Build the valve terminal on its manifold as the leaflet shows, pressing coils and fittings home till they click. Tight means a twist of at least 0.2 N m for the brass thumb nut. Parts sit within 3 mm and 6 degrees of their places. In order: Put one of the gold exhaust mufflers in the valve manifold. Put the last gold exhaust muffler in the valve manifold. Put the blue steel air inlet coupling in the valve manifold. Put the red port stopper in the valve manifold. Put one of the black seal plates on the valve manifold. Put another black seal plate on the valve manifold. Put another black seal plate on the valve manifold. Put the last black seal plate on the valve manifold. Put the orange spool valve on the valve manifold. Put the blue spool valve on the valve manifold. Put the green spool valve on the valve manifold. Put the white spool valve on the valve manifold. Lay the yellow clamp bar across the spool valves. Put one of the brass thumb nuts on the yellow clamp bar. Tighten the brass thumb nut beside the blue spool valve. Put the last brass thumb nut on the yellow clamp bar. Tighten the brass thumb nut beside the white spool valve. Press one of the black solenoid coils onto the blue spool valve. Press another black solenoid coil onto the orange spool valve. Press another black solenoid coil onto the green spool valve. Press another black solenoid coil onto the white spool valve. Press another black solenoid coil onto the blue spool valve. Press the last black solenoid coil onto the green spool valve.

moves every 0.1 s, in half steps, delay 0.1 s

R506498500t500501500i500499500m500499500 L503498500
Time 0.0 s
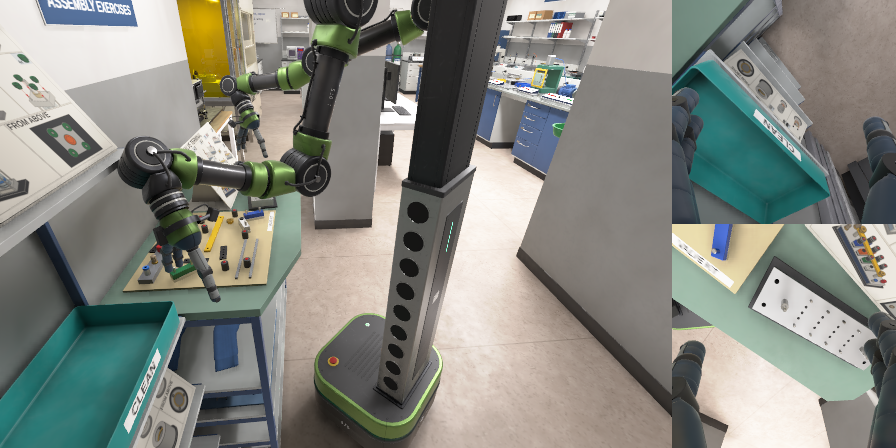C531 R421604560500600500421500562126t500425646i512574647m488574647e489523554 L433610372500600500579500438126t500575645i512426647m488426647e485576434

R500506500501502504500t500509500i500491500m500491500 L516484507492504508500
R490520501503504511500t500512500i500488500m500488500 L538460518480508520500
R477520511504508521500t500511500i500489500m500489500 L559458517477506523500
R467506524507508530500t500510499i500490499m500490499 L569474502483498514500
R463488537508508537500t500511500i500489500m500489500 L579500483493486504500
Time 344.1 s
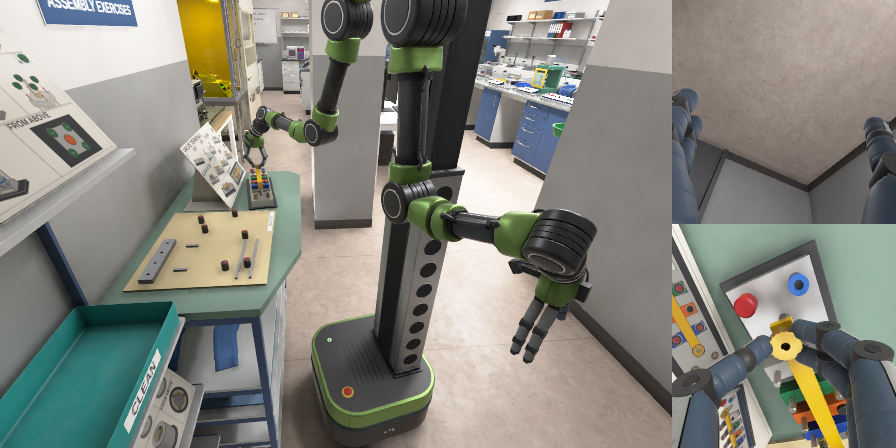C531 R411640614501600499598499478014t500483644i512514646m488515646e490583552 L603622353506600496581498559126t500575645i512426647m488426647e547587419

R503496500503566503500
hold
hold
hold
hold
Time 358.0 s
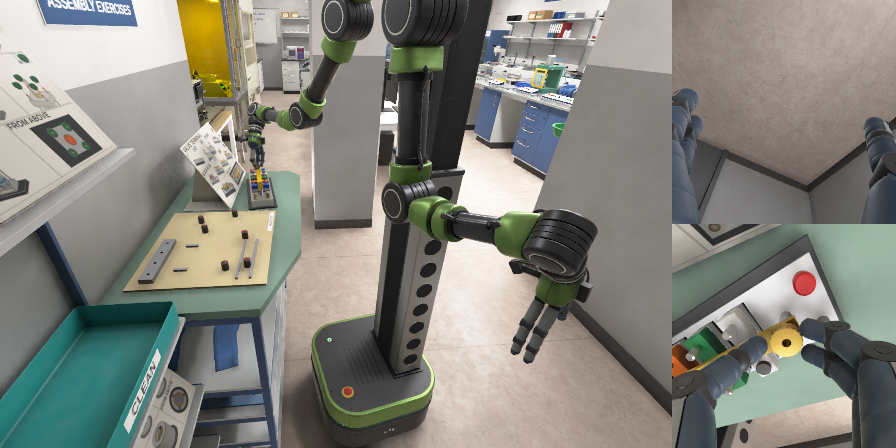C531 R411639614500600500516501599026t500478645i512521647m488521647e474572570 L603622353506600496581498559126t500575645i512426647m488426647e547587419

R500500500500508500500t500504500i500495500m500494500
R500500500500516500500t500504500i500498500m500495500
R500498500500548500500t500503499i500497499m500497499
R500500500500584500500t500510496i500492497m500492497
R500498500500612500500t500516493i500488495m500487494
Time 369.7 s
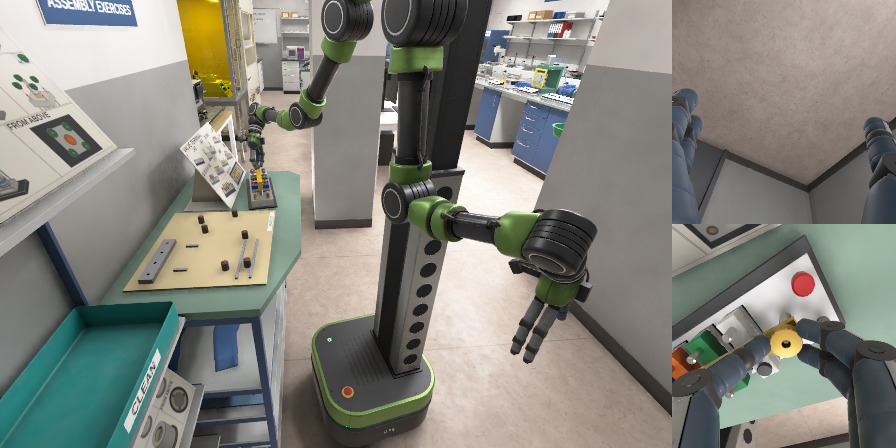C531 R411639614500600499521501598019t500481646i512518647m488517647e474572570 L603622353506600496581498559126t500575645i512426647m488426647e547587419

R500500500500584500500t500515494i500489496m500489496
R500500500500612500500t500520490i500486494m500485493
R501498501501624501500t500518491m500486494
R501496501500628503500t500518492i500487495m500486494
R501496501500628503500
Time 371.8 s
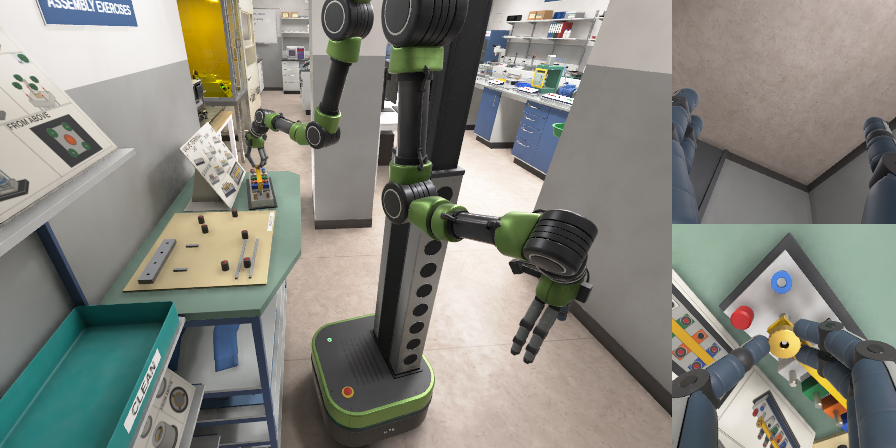C531 R411640614500600500598500479020t500479645i512517646m488517646e490583552 L603622353506600496581498559126t500575645i512426647m488426647e547587419

R501498499499370501500t500500499
R500498500499368501500t500501499i500501500
R500498500499368501500
R500498500499370501500
R501498499499370501500
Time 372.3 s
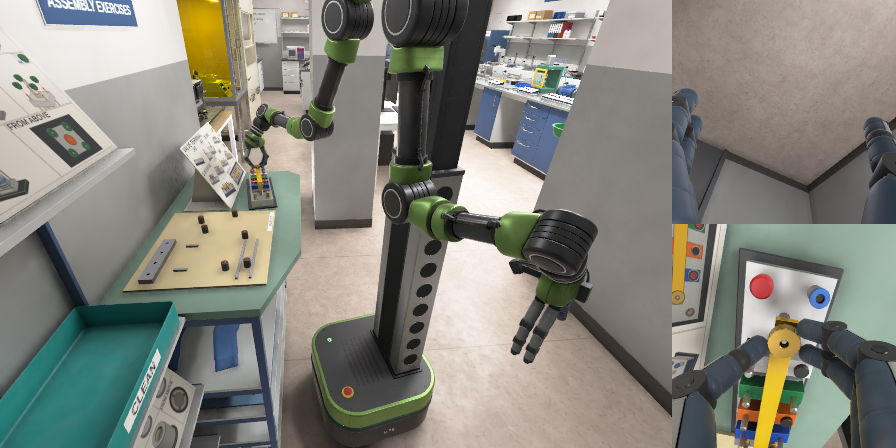C531 R411640614500600501574499567023t500479645i512519646m488519646e482577564 L603622353506600496581498559126t500575645i512426647m488426647e547587419

R501496499497376500500m500501500
R503496497499412499500t500500501i500501500
R503496497499452499500t500499501i500502500m500502500
hold
Rt500499500
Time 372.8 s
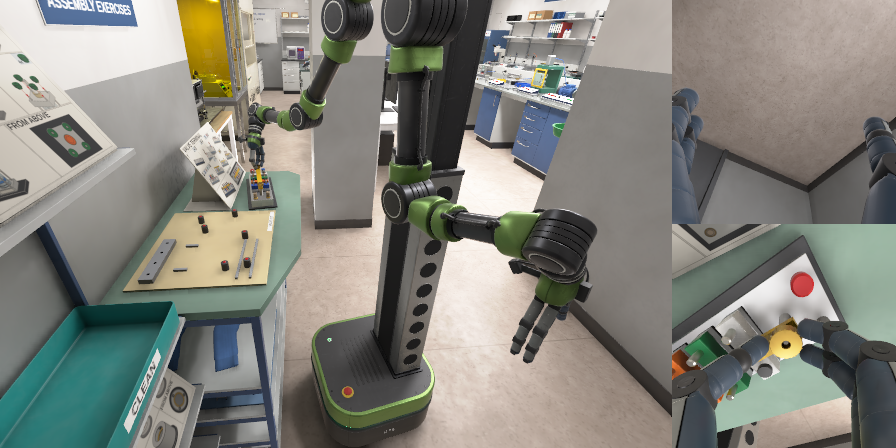C531 R411640614500600500517500599024t500479645i512520646m488520646e474572570 L603622353506600496581498559126t500575645i512426647m488426647e547587419

hold
hold
R501498501500504500500t500505500i500496500m500495500
R500498500500506500500t500504500
R500498500500508500500t500504500i500496500
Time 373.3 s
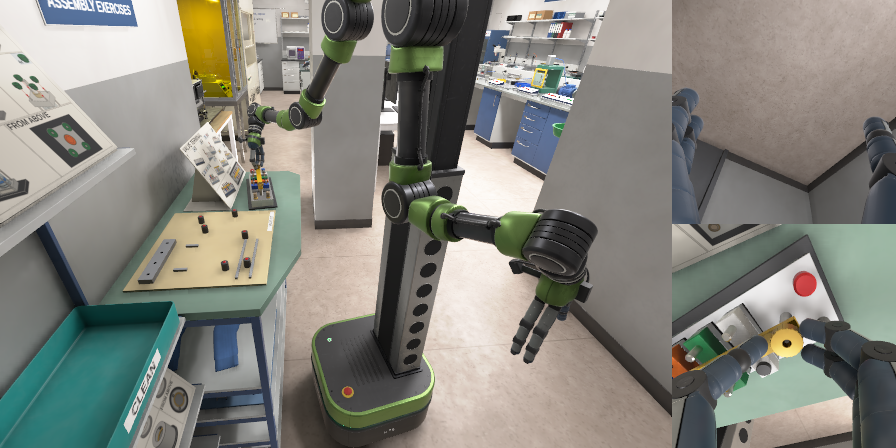C531 R411640614500600500517500599022t500480645i512519646m488519646e474571571 L603622353506600496581498559126t500575645i512426647m488426647e547587419

R500500500500516500500t500499500i500496500m500495500
R501500501500548500500t500504499i500498499m500497499
R501500501501584501500t500511496i500493498m500492497
R501500499501612501500t500519492i500489496m500487495
R501498499500624503500t500519492i500489496m500487495
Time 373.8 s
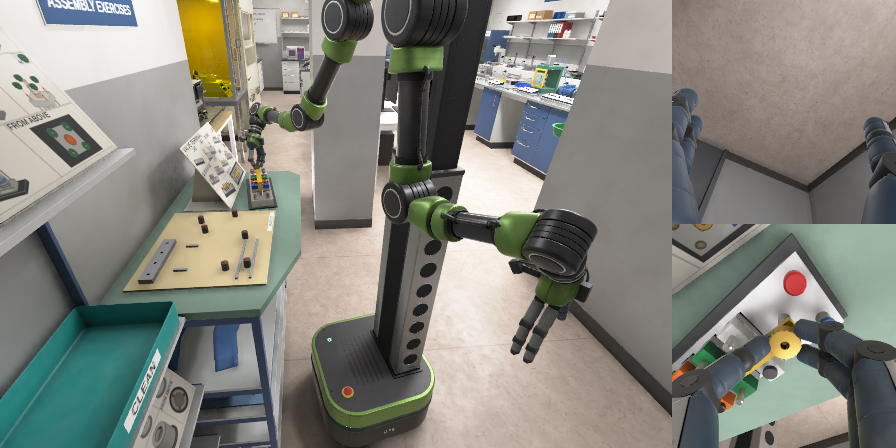C531 R411640614501600500547500588016t500482645i512515646m488516646e479576566 L603622353506600496581498559126t500575645i512426647m488426647e547587419

R501496501500628503500i500488496m500487495
R501496501500630503500
R503496503500630503500m500487495
R504496501500628503500
R504496501500628503500
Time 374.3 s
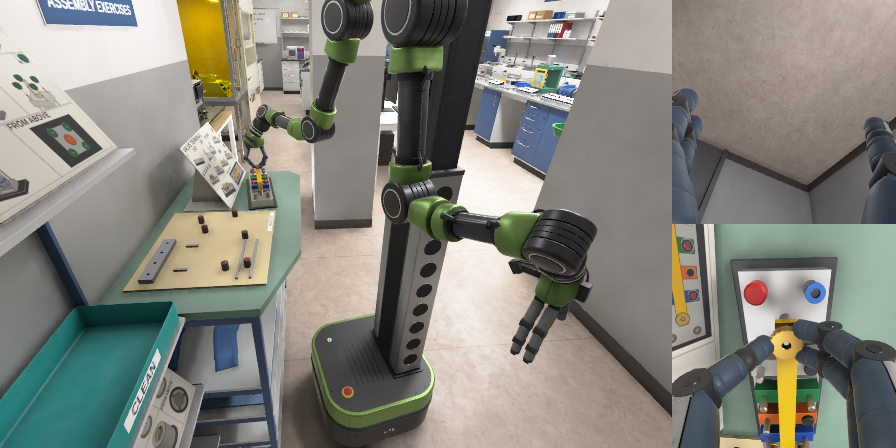C531 R410640614501600500599499515014t500484644i512515646m488515646e489582555 L603622353506600496581498559126t500575645i512426647m488426647e547587419

R504496501503622503500
R503496500503588503500
hold
R503496500
hold
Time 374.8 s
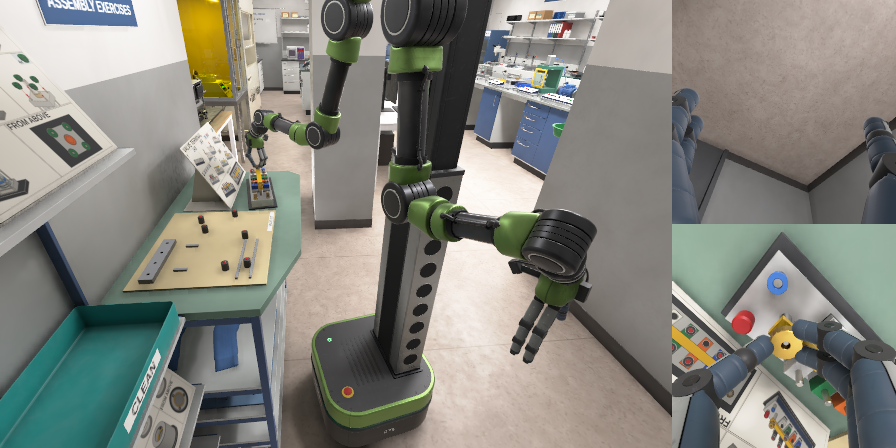C531 R410640615499600500588501452014t500484645i512515646m488515646e492584550 L603622353506600496581498559126t500575645i512426647m488426647e547587419

hold
hold
R503496500500498500500t500509497i500494498m500494498
R503496500500488500500t500499500i500499500m500499500
R503496500500454500500t500499500i500501500m500501500
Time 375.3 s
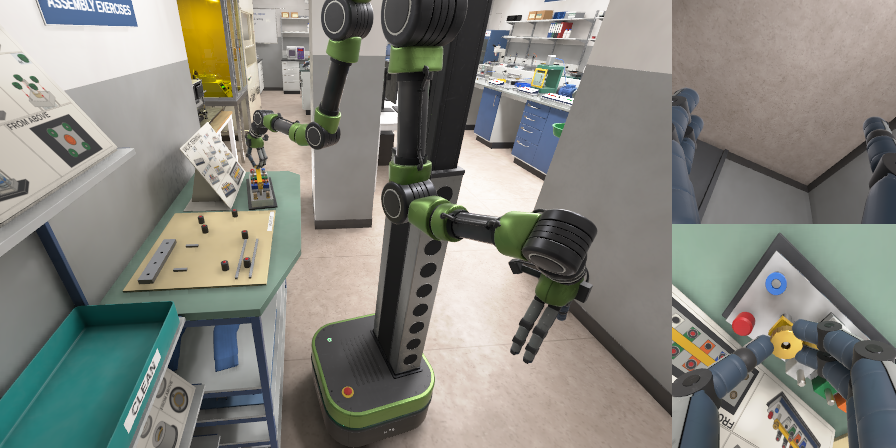C531 R410640615500600500588500453016t500483645i512515646m488515646e492584550 L603622353506600496581498559126t500575645i512426647m488426647e547587419

R504498499500416500500t500498500i500503500m500503500
R503498500500386500500t500498500i500503500
R501498499500374500500m500503500
R500498500500370503500t500500499
R500498500500370503500t500501499
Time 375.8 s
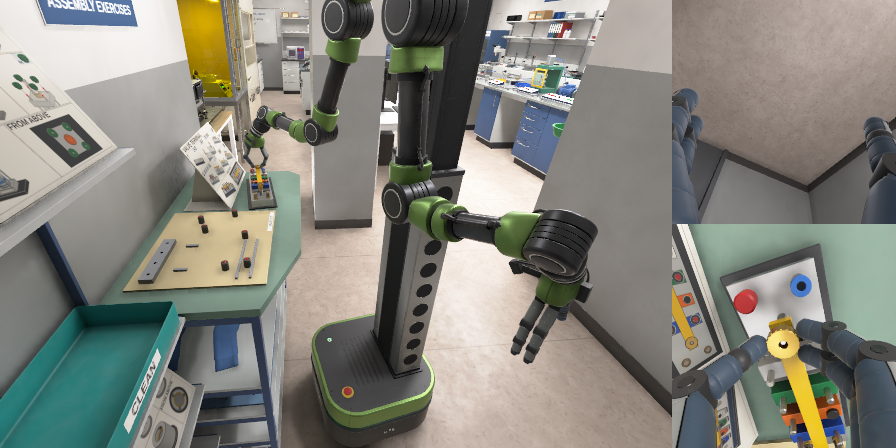C531 R411640614501600501597499525023t500479645i512518646m488519646e488582557 L603622353506600496581498559126t500575645i512426647m488426647e547587419

R500498500499368501500
R501498499497368500500
R501498499497370500500
R501496499497378500500
R501496499499412499500i500502500m500501500
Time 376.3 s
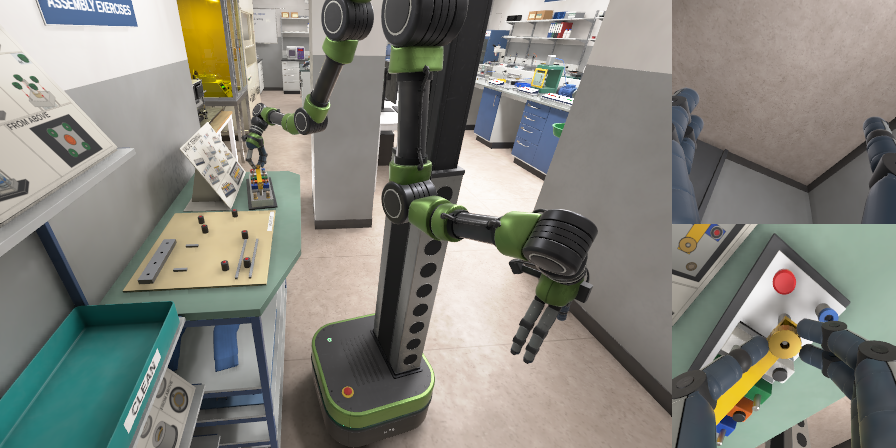C531 R411640614499600500537500593023t500479644i512519646m488519646e477574568 L603622353506600496581498559126t500575645i512426647m488426647e547587419

R503496497499452499500t500499501
Ri500502500
Rt500499501m500501500
hold
hold
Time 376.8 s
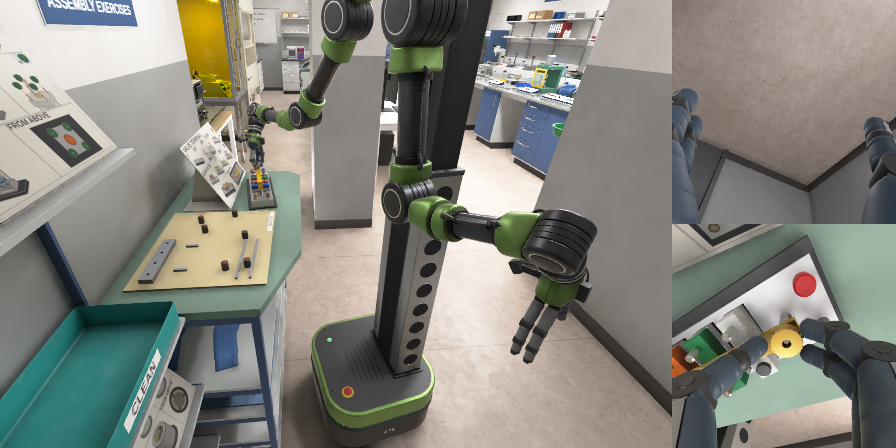C531 R411640614500600500516500599026t500478646i512521646m488521646e474571571 L603622353506600496581498559126t500575645i512426647m488426647e547587419

R501500501500504500500t500505500i500496500m500495500
R500500500500506500500
R500500500500508500500t500505500i500496500
R501498499500514500500t500500499i500496500m500500501
R501498501501548501500t500504498i500498499m500497499
R501500501501584501500t500511496i500493498m500491497
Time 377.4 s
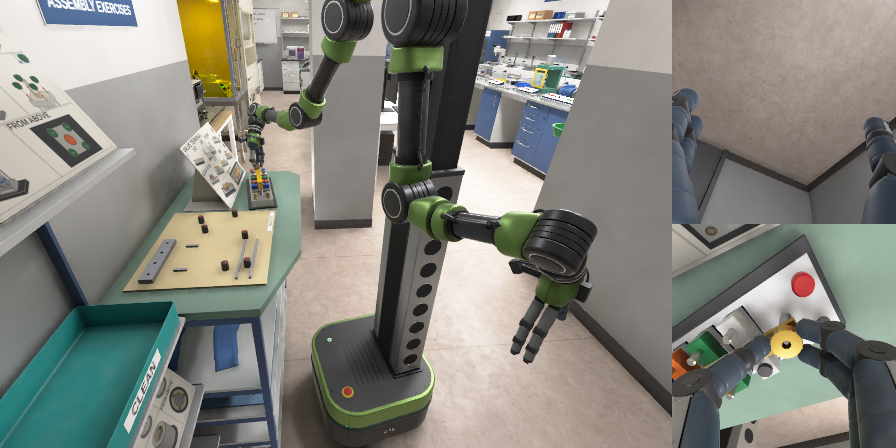C531 R411640614500600500523500597019t500481646i512517647m488518647e475572570 L603622353506600496581498559126t500575645i512426647m488426647e547587419

R501500501501612501500t500515494i500491496m500488495
R501498501499624501500t500512496i500494498m500491497
R501498501500628503500t500513495i500493497m500491496
R501498501500630503500t500514494i500491497m500489496
R503498500500630503500t500516493i500490496m500488495
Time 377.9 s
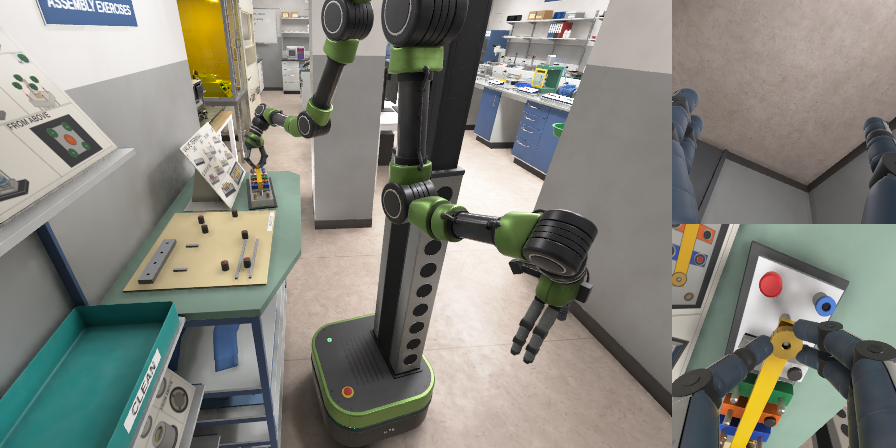C531 R410640614501600500586500551015t500483645i512515646m488516646e486580559 L603622353506600496581498559126t500575645i512426647m488426647e547587419

R503496500500630503500t500518493i500488496m500487495
R504496501501628501500
R504496501503622503500
R503496500503586503500
R503496500503548503500
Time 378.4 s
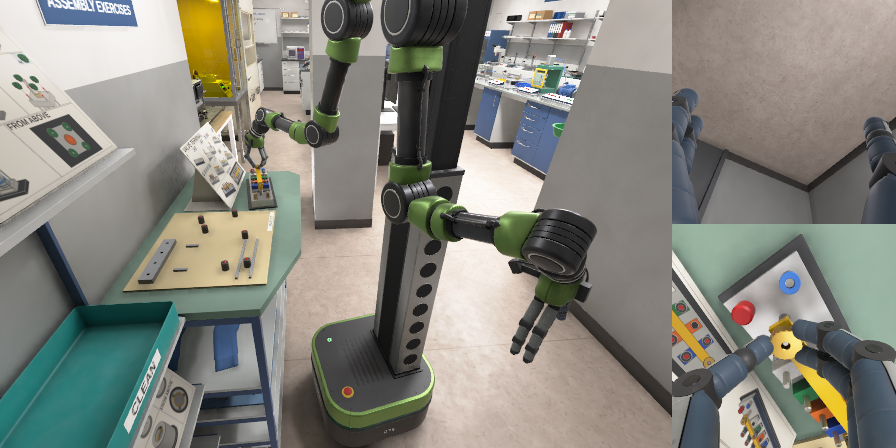C531 R410640615500600499593500463014t500483645i512515646m488515646e491584550 L603622353506600496581498559126t500575645i512426647m488426647e547587419

hold
hold
hold
hold
R503496500500496500500t500509497i500494498m500494498
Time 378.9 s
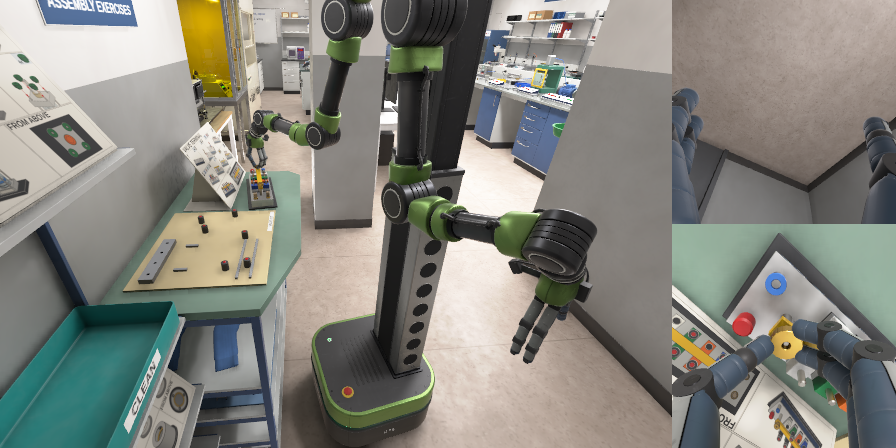C531 R410640615499600500587501451014t500484645i512515646m488515646e492584549 L603622353506600496581498559126t500575645i512426647m488426647e547587419

R503496500500486500500t500499500i500499500m500499500
R504498499500452500500t500499500i500501500m500501500
R504498499500416500500t500498500i500503500m500503500
R501498499500388500500t500498500i500503500m500504500
R501498499500374500500i500503500
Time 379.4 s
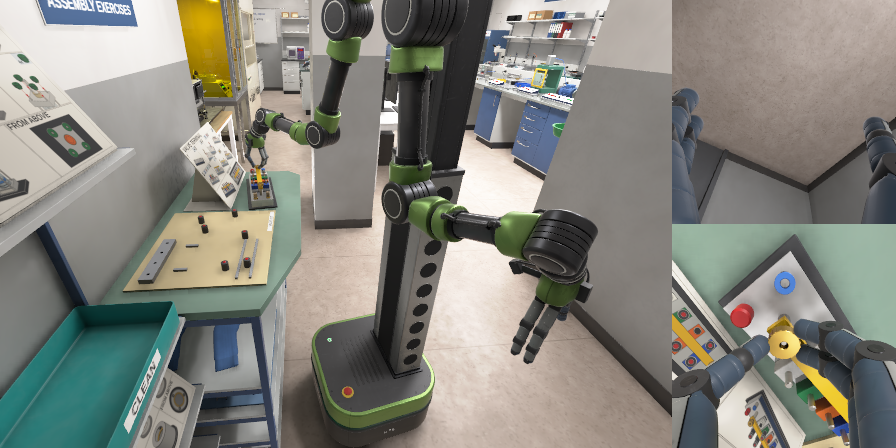C531 R411640614500600500599500488021t500479646i512517646m488518646e490583552 L603622353506600496581498559126t500575645i512426647m488426647e547587419

R500498500500370500500t500500499
R500498500499368501500
R500498500499370501500
R501498499499370501500
R501498499499370501500
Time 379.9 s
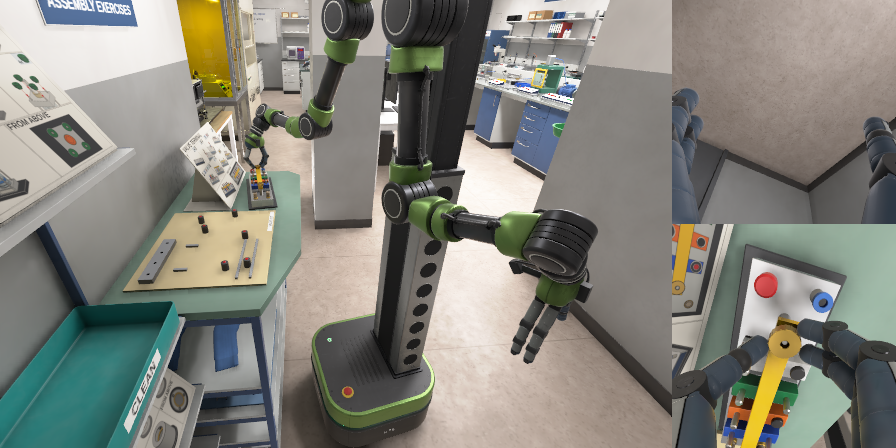C531 R411640614500600501568499573023t500479645i512519646m488520646e482577564 L603622353506600496581498559126t500575645i512426647m488426647e547587419

R501496499497376500500
R501496499497412500500i500501500
R501496499499452499500t500499501i500502500m500501500
hold
hold
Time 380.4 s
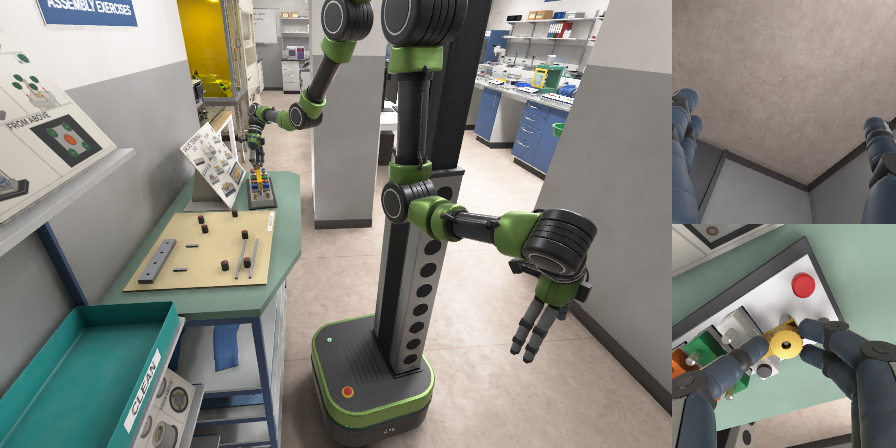C531 R411640614500600500517500599025t500478645i512521646m488520646e474571571 L603622353506600496581498559126t500575645i512426647m488426647e547587419

Rm500501500
hold
R503498500500502500500t500505500i500496500m500496500
R503498500500504500500
R503500500500508500500t500505500i500496500m500496500
R503500500500508500500t500501500i500496500m500495500
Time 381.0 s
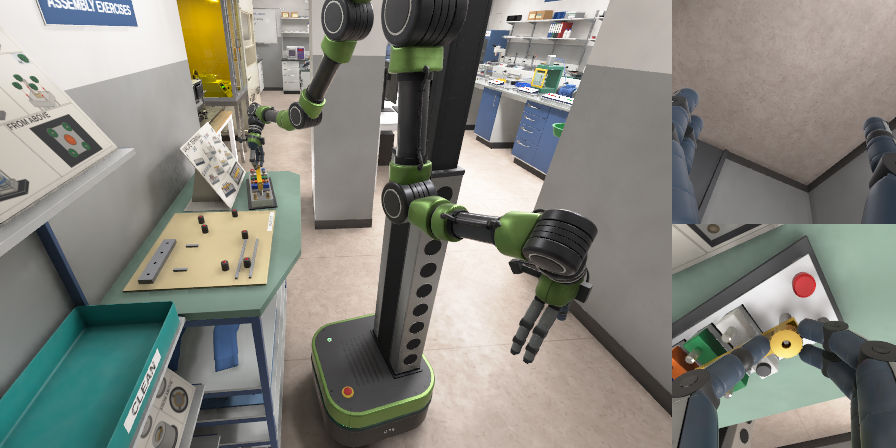C531 R411640614500600500517500598020t500481646i512518646m488518646e474572570 L603622353506600496581498559126t500575645i512426647m488426647e547587419

R503500500500530500500i500501500m500499500
R500500500500566500500t500508497i500495498m500495498
R500500500500600500500t500516493i500490496m500490496
R500498500500620503500t500521491i500486495m500487495
R501496501500626503500
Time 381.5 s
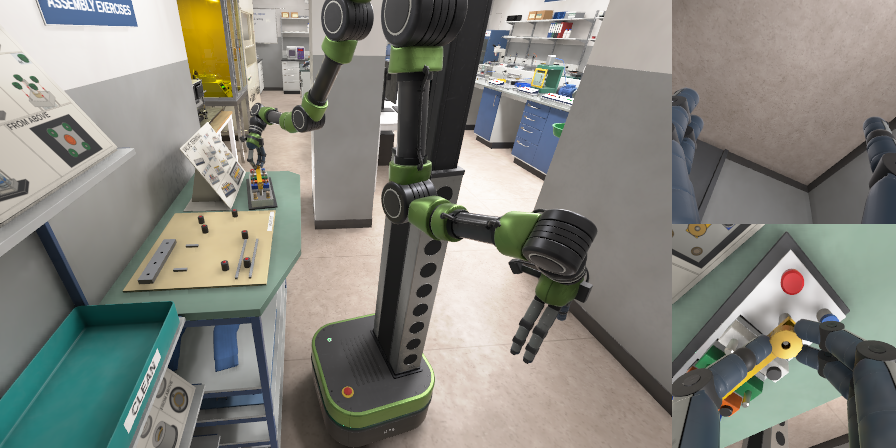C531 R411640614501600500555500584015t500484645i512516646m488515646e480576565 L603622353506600496581498559126t500575645i512426647m488426647e547587419

R501496501500628503500t500518492
R503496503500630503500
R503496503500630503500
R504496501501630501500
R504496501503628503500
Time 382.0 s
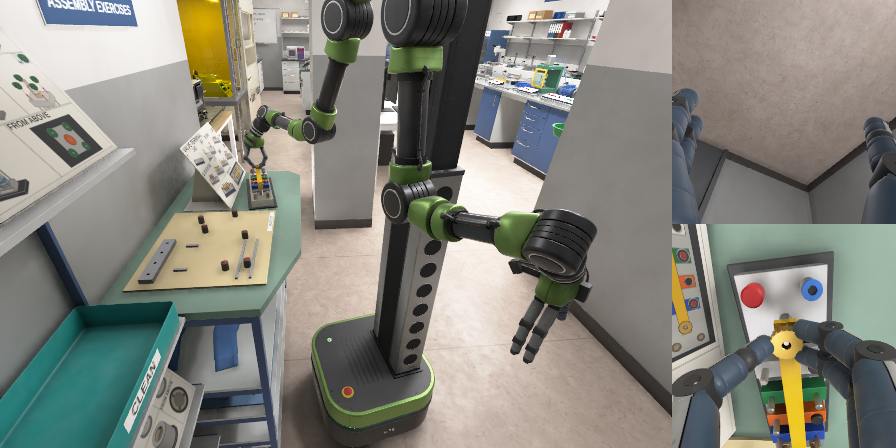C531 R410640614501600499600500506014t500484645i512516646m488515646e489583554 L603622353506600496581498559126t500575645i512426647m488426647e547587419

R504496501503606503500
R504496501503566503500
hold
hold
hold
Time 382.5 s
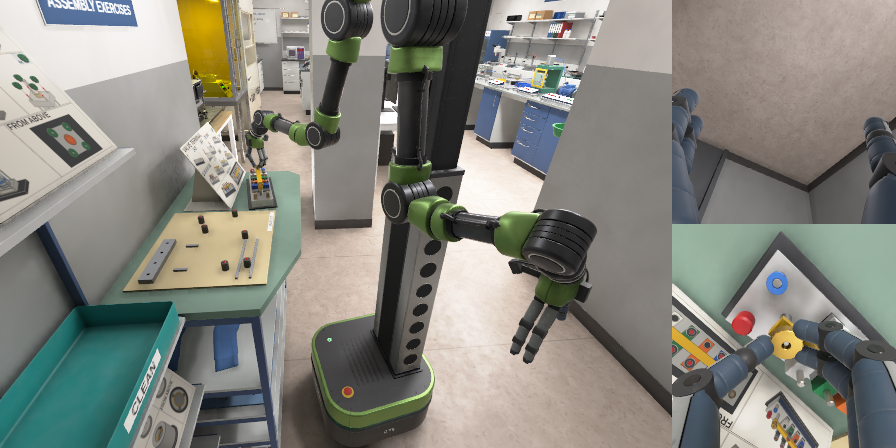C531 R410640615499600500587501451014t500484645i512515646m488515646e492584549 L603622353506600496581498559126t500575645i512426647m488426647e547587419

hold
R503496500500496500500t500513495i500491497m500491497
R503496500500488500500t500505498i500497499m500497499
R504496499501452499500t500499500i500501500m500501500
R504496499501414499500t500498500i500502500m500502500
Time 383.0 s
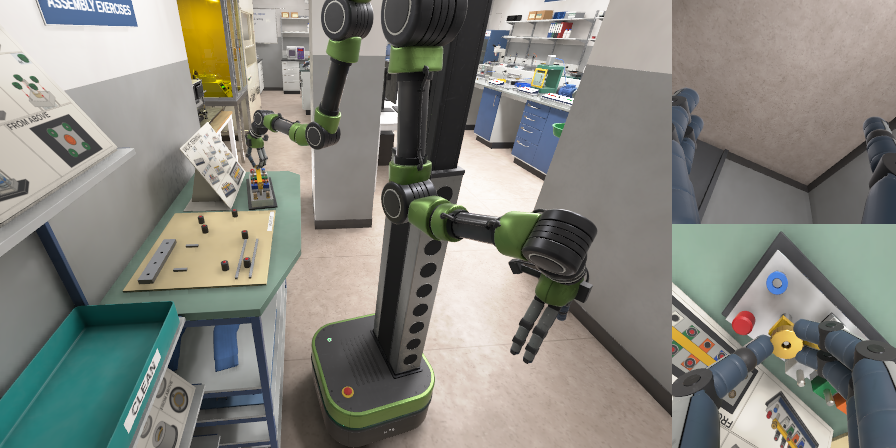C531 R410640614500600500591500458017t500482645i512516646m488515646e491584550 L603622353506600496581498559126t500575645i512426647m488426647e547587419

R504498499500386500500t500498500i500503500m500504500
R503498500499374501500m500503500
R501498499499370501500t500500499
R501498499499370501500
R500496500499368501500
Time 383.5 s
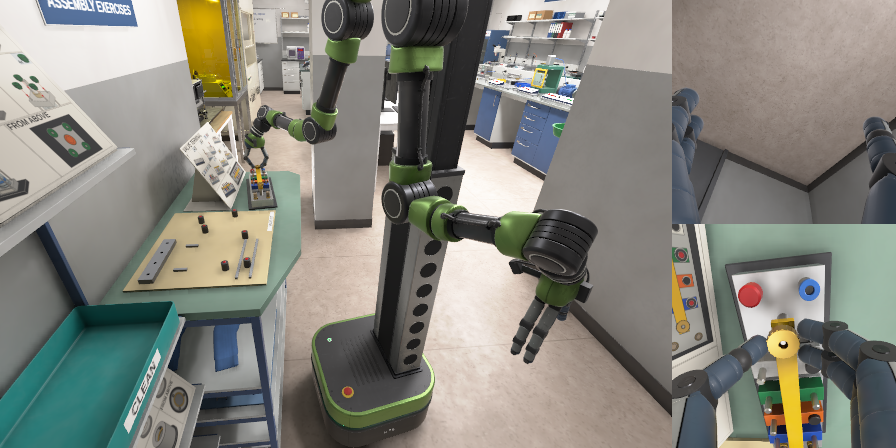C531 R411640614500600501590499543022t500479645i512519646m488519646e486580559 L603622353506600496581498559126t500575645i512426647m488426647e547587419

R500496500499370501500
R501498499499370501500
R503498497497376500500
R503496497497412500500m500501500
R501496499499452499500t500499500i500501500m500502500
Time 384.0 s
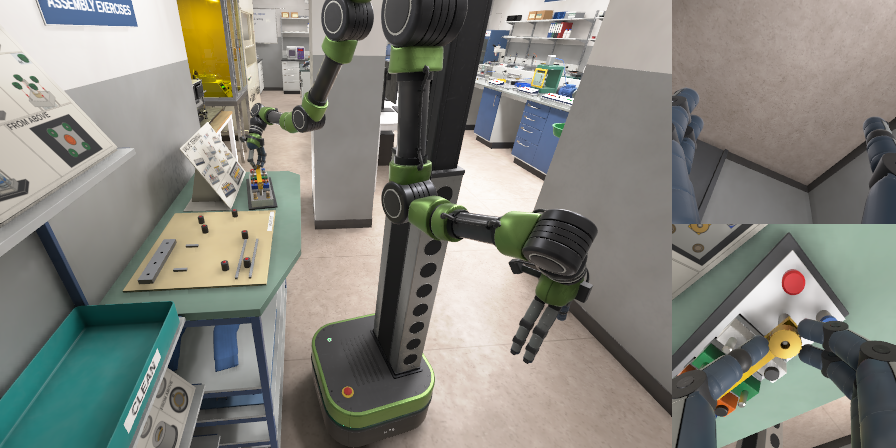C531 R411640614499600500524500597022t500479644i512519646m488519646e475572570 L603622353506600496581498559126t500575645i512426647m488426647e547587419

Rt500499501
hold
Rt500499501i500501501
hold
R503498500500502500500t500505500i500496500m500496500
R503498500500504500500i500495500
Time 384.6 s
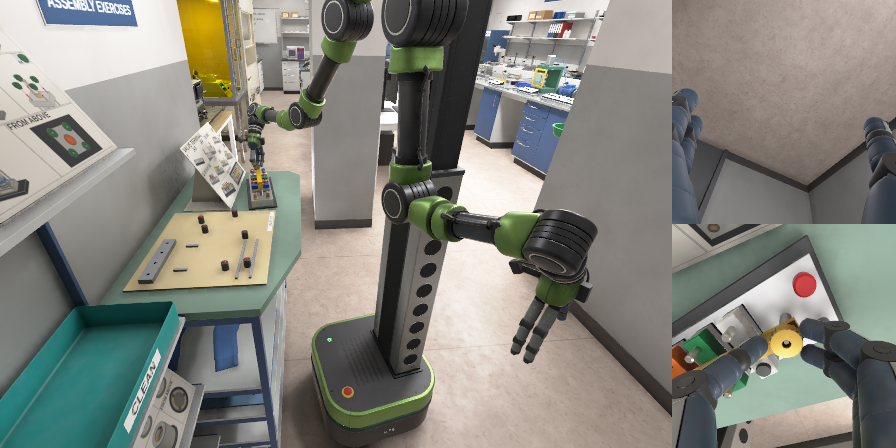C531 R411640614500600500516500599025t500478646i512521647m488521646e474571571 L603622353506600496581498559126t500575645i512426647m488426647e547587419

R503498500500508500500t500505500i500494500
R501498499500508500500t500501500i500498500m500496501
R500500500500530500500i500500499
R500500500500566500500t500502499i500498499m500501500
R501500501500600500500t500509497i500492498m500496498
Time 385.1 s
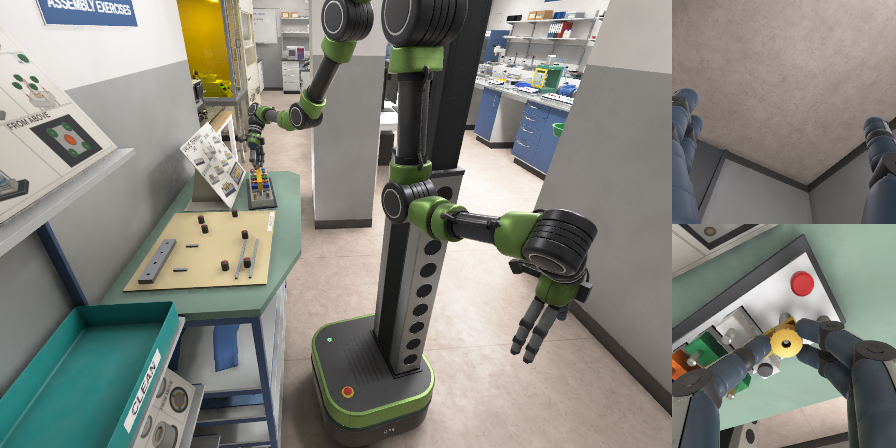C531 R411640614500600500527500596018t500481646i512517647m488516647e476573569 L603622353506600496581498559126t500575645i512426647m488426647e547587419

R503498500500620503500t500514495i500489497m500492496
R503498500500626503500t500517493i500488496m500489496
R503498500500628503500t500518492i500487495m500489495
R503498500500630503500t500519491i500486494m500488495
R503496500500630503500
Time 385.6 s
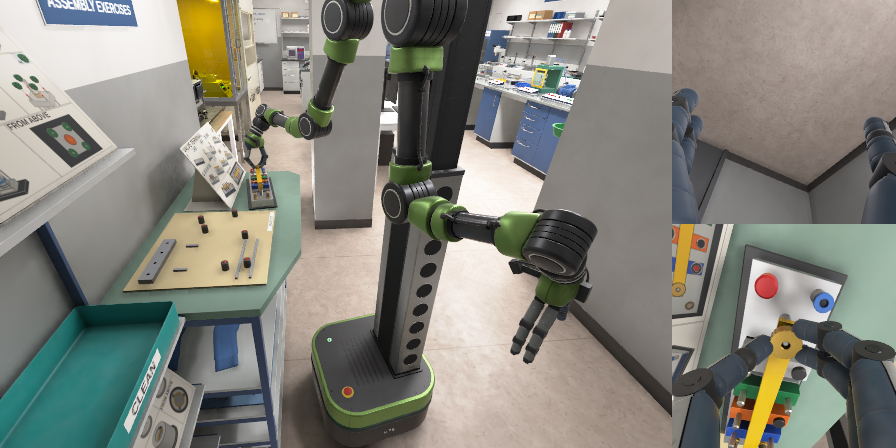C531 R410640614501600500591500542014t500483645i512515646m488515646e487581558 L603622353506600496581498559126t500575645i512426647m488426647e547587419

R504496501501630501500m500489496
R504496501501628501500i500486495
R503496500503606503500
R503496500503566503500
R503496500503530503500
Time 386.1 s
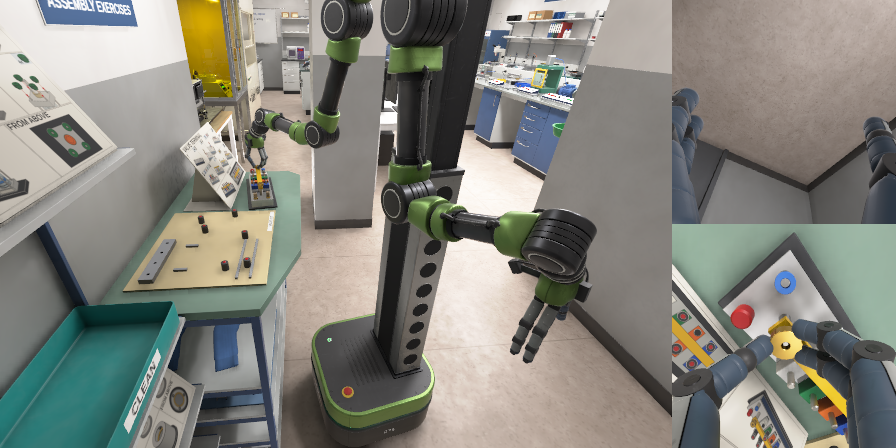C531 R410640615500600500591500458014t500484645i512515646m488515646e491584550 L602622353506600496581498559126t500575645i512426647m488426647e547587419

hold
hold
hold
R503496500500498500500t500514494i500489496m500491497
R504496499500488500500t500505498i500496499m500497499
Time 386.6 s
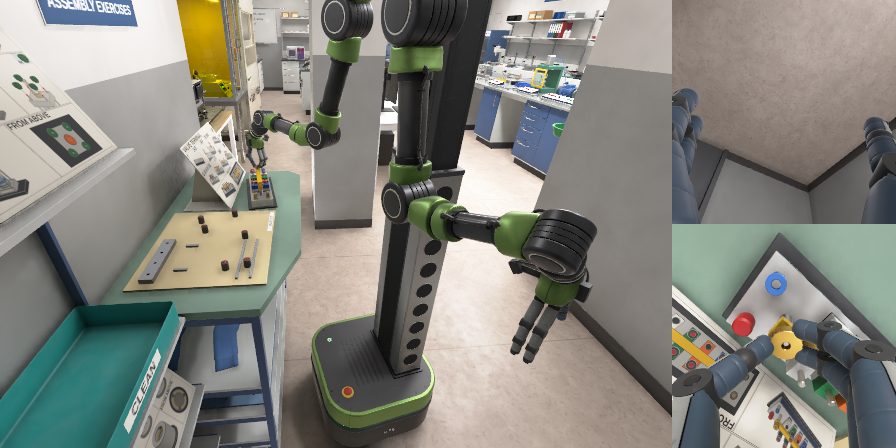C531 R410640615499600500587501451014t500484645i512515646m488515646e492584549 L603622353506600496581498559126t500575645i512426647m488426647e547587419

R504496499500452500500t500499500i500501500m500501500
R504496499501414499500t500498500i500502500m500502500
R503498500500386500500t500498500i500503500m500504500
R501498499500374500500i500503500
R501498499499370501500t500500499
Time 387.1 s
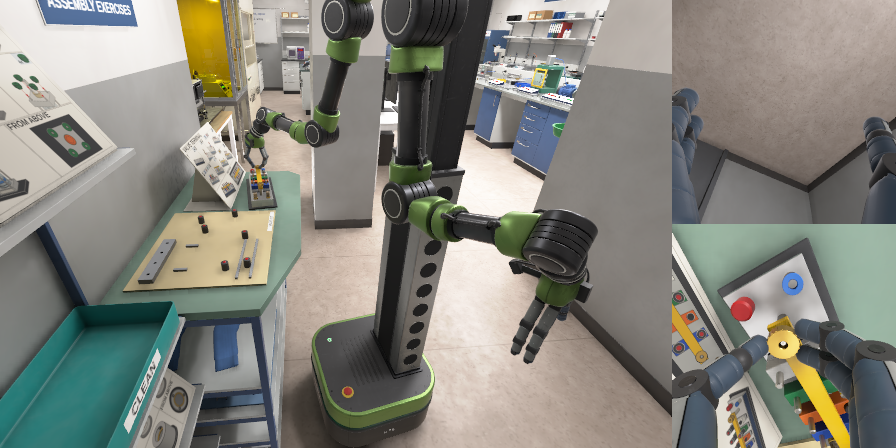C531 R411640614501600500600499507022t500478646i512518646m488518646e489582554 L603622353506600496581498559126t500575645i512426647m488426647e547587419

R501498499499370501500
R500498500499370501500
R500498500499370501500
R501498499499370501500
R501496499497376500500
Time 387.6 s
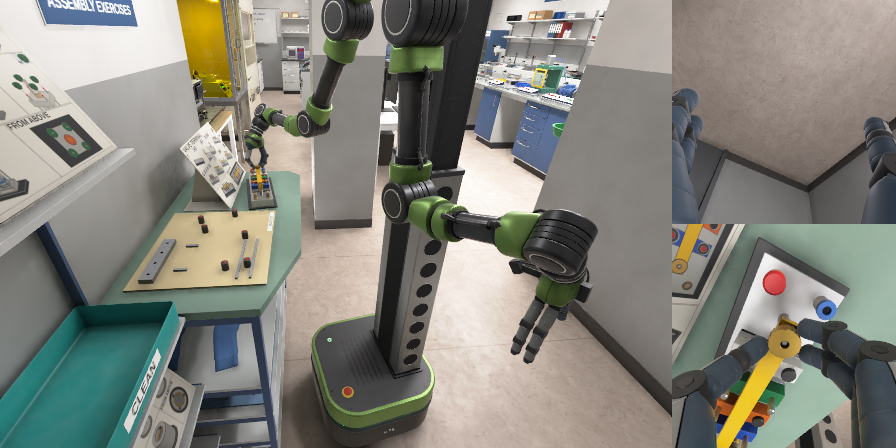C531 R411640614500600501553500585023t500479645i512519647m488519646e479576566 L603622353506600496581498559126t500575645i512426647m488426647e547587419

R501496499497412500500i500502500m500501500
R501496499499452499500t500499501
Rm500502501
hold
hold
